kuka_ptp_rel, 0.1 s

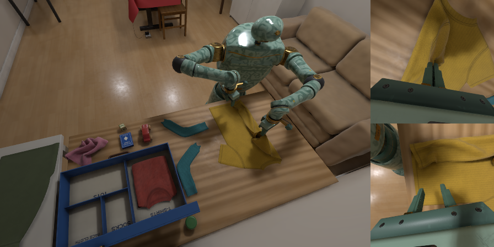R joints 125 49 -94 124 -97 94 -74, 449 -138 880, -8 24 -97, 87 49 5, 40. L joints 120 10 -98 68 128 -104 127, 648 41 851, 11 3 -99, 58 -81 4, 3. Torso joints 137. Base. Camera 1145 -422 1677, -54 1 -84, -4 100 4

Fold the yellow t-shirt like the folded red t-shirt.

L: PTP_REL {A1 0.36, A2 0.98, A3 0.25, A4 0.46, A5 1.48, A6 -1.14, A7 -0.83}
L: GRIP(0.8)
